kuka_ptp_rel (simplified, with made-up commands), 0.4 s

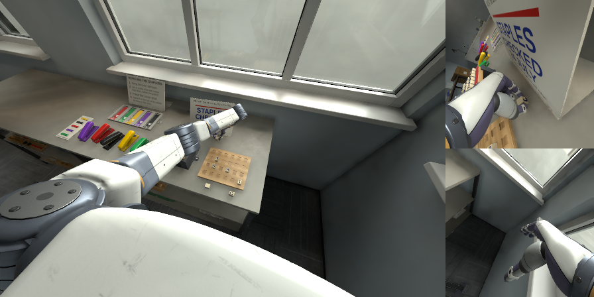R joints 16 141 -51 130 -40 8 158, 346 -471 304, 0 0 -100, 100 0 0, 96, tips 15 -12 123, 21 106 124, 4 106 125, -13 107 122, -28 104 102. L joints 58 10 -62 35 24 -98 109, 637 273 21, -17 0 -99, -1 -100 0, 6, tips 15 -32 124, 16 -61 126, 6 -44 74, -10 -40 66, -21 -39 59. Torso joints 752. Base. Head 22 53. Camera 119 28 675, 56 23 -80, 38 -93 0

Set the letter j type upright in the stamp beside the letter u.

L: PTP_REL {A1 0.00, A2 0.15, A3 0.04, A4 0.41, A5 0.02, A6 -0.28, A7 0.04}
L: GRIP(0.0)
L: SET_thumb({thumb_x 0.0, thumb_y -3.4, thumb_z -1.7})
L: SET_index({index_x 0.8, index_y 4.6, index_z -1.6})
L: SET_middle({middle_x 0.0, middle_y 0.0, middle_z -2.2})
L: SET_ring({ring_x 0.1, ring_y 0.3, ring_z -2.4})
L: SET_little({little_x -0.3, little_y 0.0, little_z -3.0})
